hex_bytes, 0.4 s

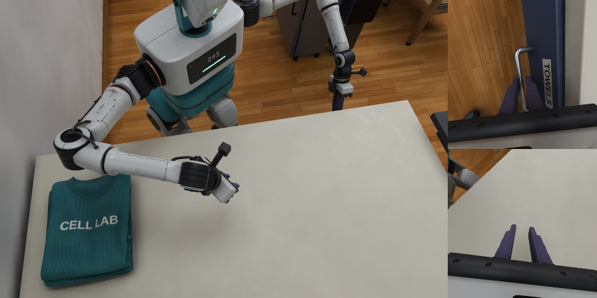R 3 880 341, 31 91 28, 68 0 -74, 30. L 475 1175 773, 7 91 -41, 16 -42 -89, 17. Base. Camera 1871, -2 89 46, 100 2 0

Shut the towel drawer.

800800800800800800C3D7FC85882A800800800E06800800800
